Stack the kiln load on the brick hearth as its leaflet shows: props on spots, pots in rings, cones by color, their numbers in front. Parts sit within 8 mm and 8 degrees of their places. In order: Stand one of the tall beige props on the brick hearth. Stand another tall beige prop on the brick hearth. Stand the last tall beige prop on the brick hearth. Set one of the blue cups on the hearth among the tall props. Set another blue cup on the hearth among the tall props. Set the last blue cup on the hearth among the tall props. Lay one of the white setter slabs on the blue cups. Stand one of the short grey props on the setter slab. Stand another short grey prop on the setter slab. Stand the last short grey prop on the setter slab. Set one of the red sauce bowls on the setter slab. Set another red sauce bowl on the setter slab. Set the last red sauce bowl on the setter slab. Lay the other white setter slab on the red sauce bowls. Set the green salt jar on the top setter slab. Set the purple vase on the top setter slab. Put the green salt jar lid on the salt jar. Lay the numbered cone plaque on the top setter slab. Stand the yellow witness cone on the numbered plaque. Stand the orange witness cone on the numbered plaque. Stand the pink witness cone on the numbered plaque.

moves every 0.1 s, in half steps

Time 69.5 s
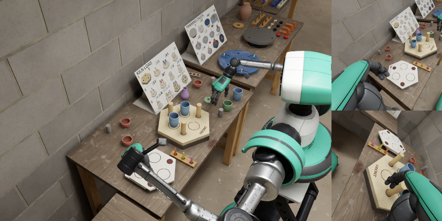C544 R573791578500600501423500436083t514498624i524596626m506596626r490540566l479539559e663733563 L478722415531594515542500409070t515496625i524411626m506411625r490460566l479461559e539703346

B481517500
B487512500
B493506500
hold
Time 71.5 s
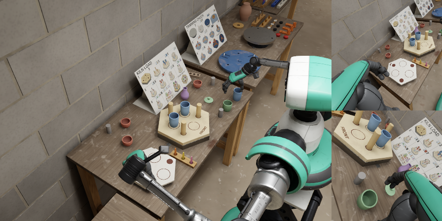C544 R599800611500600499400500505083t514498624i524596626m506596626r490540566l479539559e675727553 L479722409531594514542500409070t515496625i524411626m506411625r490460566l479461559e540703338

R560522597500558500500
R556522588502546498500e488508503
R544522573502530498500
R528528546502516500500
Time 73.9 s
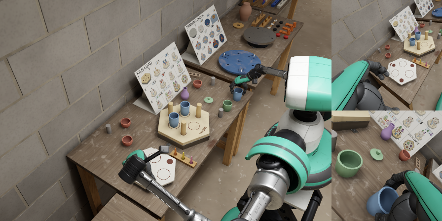C544 R611820629500600500406500535050t515514625i523579626m506578626r490540566l479539559e664740553 L479722409531594514542500409070t515496625i524411626m506411625r490460566l479461559e540703339

Ri500495500
Rt499500500i501500500m500499500
Rt500507499i500499499m500496499
Rt501514498i500497499m500494499r500500497l500500498
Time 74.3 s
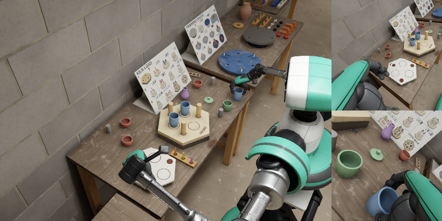C544 R611820629500600500406500535048t515514624i524578625m506578625r490540566l479539559e664740553 L479722409531594514541500409070t515496625i524411626m506411625r490460566l479461559e540703339

Rt501516498i499493499m500492498l501500497
Rr500500497
Ri499492499m500491498r500500497l501501497
Rr500500497
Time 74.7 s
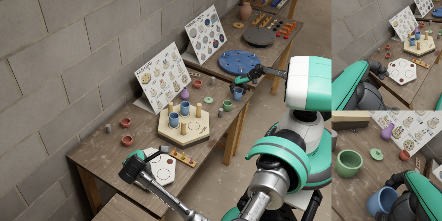C544 R611821629500600500406500535046t515516624i524577625m506577625r490540562l479540556e664740553 L479722409531594514541500409070t515496625i524411626m506411625r490460566l479461559e540703339

Rt500514498l500500498
Rr500501497l500500498
hold
R502486500r500501497l500501498
R502464500
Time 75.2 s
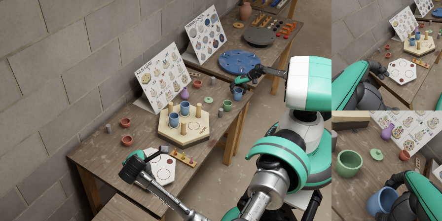C544 R611820629500600500406500535046t515516624i524577625m506577625r490541558l479540553e664740553 L479722409531594514542500409070t515496625i524411626m506411625r490460566l479461559e540703339

R499438492
R494414474r500501498l500501499
R486408447
R475424416
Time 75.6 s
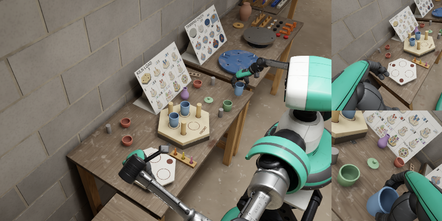C544 R610804624500600501406500535046t515516624i524577625m506577625r490542556l478541551e677727553 L479722409531594514541500409070t515496625i524411626m506411625r490460566l479461559e540703339

R467448390
R464468377
R459480373
R451484374e513454491
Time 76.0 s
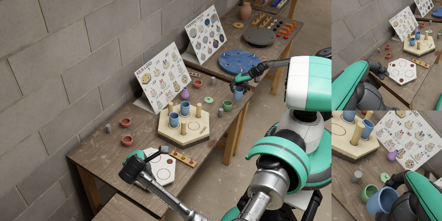C544 R602796600500600501406500535046t515516624i524577625m506577625r490542556l478541551e685707551 L479722409531594514541500409070t515496625i524411626m506411625r490460566l479461559e540703339

R440486379e506484496
R426486388498500500500
R413496399
R397496416
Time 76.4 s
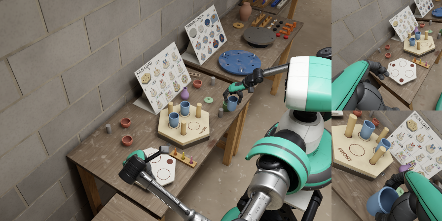C544 R587794576501600500406500534046t515516624i524577625m506577625r490542556l478541551e684710551 L479722409531594514541500409070t515496625i524411626m506411625r490460566l479461559e540703339

R386502433498500502500
R379506448
R374508456
R370510463
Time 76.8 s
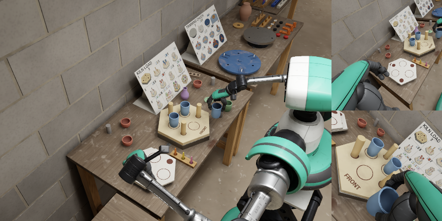C544 R562795564500600499406500534046t515516624i524577625m506577625r490542556l478541551e670738552 L479722409531594514541500409070t515496625i524411626m506411625r490460566l479461559e540703339

R373510467
R381512470
R408518476
R447528484e447518486
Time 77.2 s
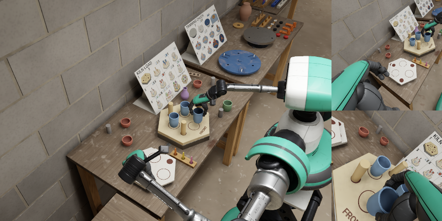C544 R538798558500600499406501534046t515516624i524577625m506577625r490542556l478541551e646752548 L479722409531594514541500409070t515496625i524411626m506411625r490460566l479461559e540703339

R477528494
hold
hold
hold
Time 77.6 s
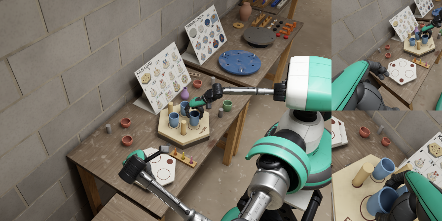C544 R535802557500600499406500534046t515516624i524577625m506577625r490542556l478541551e643753547 L479722409531594514541500409070t515496625i524411626m506411625r490460566l479461559e540703339

R500500500502500500500
R500500500
hold
R502506502
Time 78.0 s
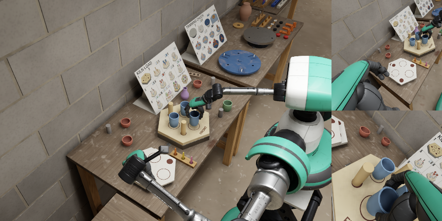C544 R535802557500600500406500534046t515516624i524577625m506577625r490542556l478541551e643753547 L479722409531594514542500409070t515496625i524411626m506411625r490460566l479461559e540703339

R500518504
R500526504
R500526502
R500518500
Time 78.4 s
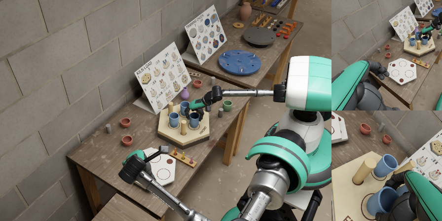C544 R535807557500600500406500534046t515516624i524577625m506577625r490542556l478541551e643754546 L479722409531594514542500409070t515496625i524411626m506411625r490460566l479461559e540703339

R500508500
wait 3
Rt499507499i500497500m500496499
R502502500t500501500i500500501m500500501
Rt500499500i500501500m500501500
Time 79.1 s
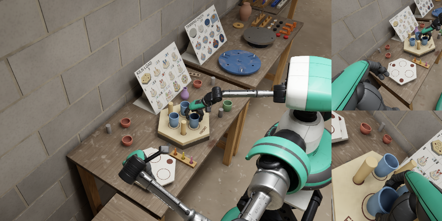C544 R535807557500600500406500534047t515515624i524577625m506577625r490542556l478541551e643755546 L479722409531594514542500409070t515496625i524411626m506411625r490460566l479461559e540703339

Rt500498500i500502500m500502500
R500500502t500498500i500502499m500502499
R500496502t500497500i500503500m500503500
R500480500t500492500i500508500m500508500r500500503l500499501
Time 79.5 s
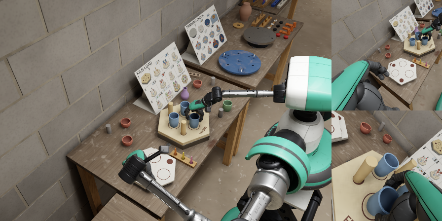C544 R535807558500600500406500534052t515512624i524579625m506580625r490542556l478541551e643754546 L479722409531594514542500409070t515496625i524411626m506411625r490460566l479461559e540703339

R500462500t500492500i500510500m500510500r500499503l501498505
R500450500r500498507l500499504
R500452500m500504500l500499503
R500470500l500500502
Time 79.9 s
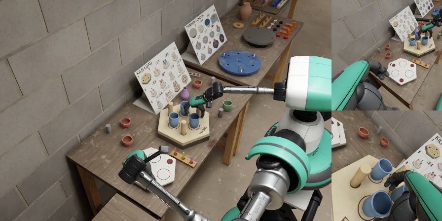C544 R535799557500600500406500534069t515505624i524589625m506589625r490540562l478540555e643752548 L479722409531594514541500409070t515496625i524411626m506411625r490460566l479461559e540703339

R500488500r500500502
Rr500500502l501500502
Rr500500502
R500496498500498500500t500504500i500496500m500497500r500500502l501499503 L502504502500502500500t500498500i500502500m500503500
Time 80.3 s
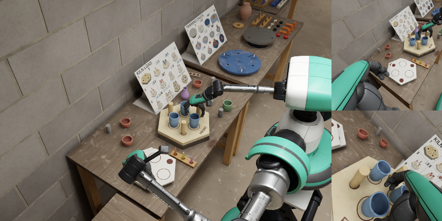C544 R535797557500600500406500534070t515504624i524589625m506590625r490540565l479540558e643752548 L479722409531594514541500409070t515496625i524411626m506411625r490460566l479461559e540703339

R497474490504492500500t500509500i500490500m500492500 L505530514498508504500t500492500i500508500m500508500
R494450480512482497500t500513500i500487500m500488500 L510556527497518510500t500489500i500512500m500512500
R489450463520466496500t500512500i500487500m500488500 L513570535496534520500t500489500i500511500m500512500
R486464449526452494500t500511500i500488500m500488500 L515570537494548529500t500490500i500512500m500512500
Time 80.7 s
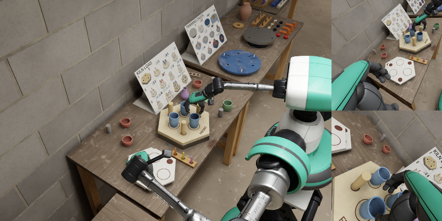C544 R534789554501600508402499521047t515516624i524577625m506579625r490540566l479539560e641749550 L481732414525596508529501404049t515486625i524422626m506422626r490460566l479461559e540703339

R487478441530446494500t500509500i500495500m500489500 L515566533495556533500t500490500i500510500m500511500
R487482443532444493500t500507500i500496500m500495500 L515560531495558533500t500491500i500506500m500505500
R487484445534442493500t500502500i500497500m500496500 L514558529493556533500t500497500i500504500m500504500
R487486445532442493500t500499500i499500500m500499500 L514558529493556533500i500501500m500501500
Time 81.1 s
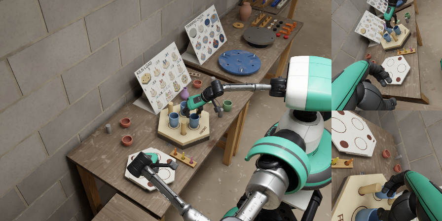C544 R530785542498595531402504481030t515525624i524570625m506569625r490540566l479539560e637747550 L483745420502600498488498401030t515476625i524431626m506431626r490460566l479461559e536706341

R487490445532444493500t500503499i499498500m500496499r500500499l500501499 L514560529493556533500t501497499i500504499m500504499
R487492443532444493500t500501500i500499500m500499500r499500500l500501500 L514560527493558533500t500498500i500501500m500501500
R489498443532444493500t500503500i500498500m500498500 L514560527493558533500t500498500
R489504445532444493500t501508499i500496499m500497499r500500498l500500498e472486500 L514558527493556533500m500499500
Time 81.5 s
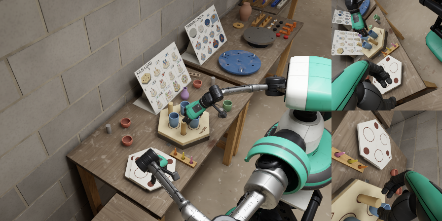C544 R527784531486586550418518445027t515526624i524568625m506567625r490540566l479540559e631746550 L485758426476597496450485415027t515475624i524433625m506433625r490460566l479461559e533710344

R490510447532444493500t500500501i500500501m500501500r501500500l500499500 L514560525493556533500i500499500m500499500
R490514449532444493500t500499500i500501500r500500501 L514560525495556533500
R492520449532442493500 L514560525495556533500
R492524451532442493500t500498500l500500501 L514560525493556533500
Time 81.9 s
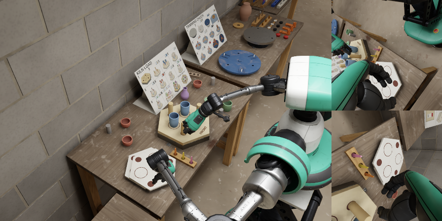C544 R524786520467574559448538424026t515527624i523568625m506567625r490540566l479539559e625744549 L487771432454588506427466442027t515475625i524432625m506432625r490460566l479461559e531713346

R492526453532444493500 L514560525493558533500
R492530456531444491500 L512560523493556533500
R493532458532444493500 L512562523493556531500
R495536460532442493500 L512562523493556531500
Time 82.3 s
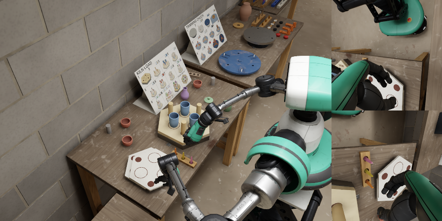C544 R522792511446562557484559421027t515526624i523568625m506568625r490540566l478539560e618743547 L489784438440576524420444477028t515475625i524432625m506432625r490460566l479461559e529718349

R495538462532442493500 L510560523493556533500
R493538464532444493500 L510560523493556533500
R493540466532444493500 L510560523493558533500
R493540466532444493500 L510562523495558533500
